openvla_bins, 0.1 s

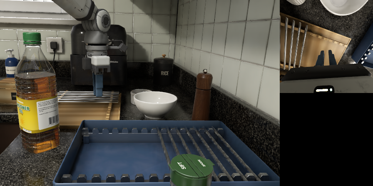R -137 -3 765, -2 97 24, 47 22 -86, 14. Base. Camera 1199, 3 -96 -26

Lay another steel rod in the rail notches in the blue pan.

113 124 146 129 148 135 33 128 128 128
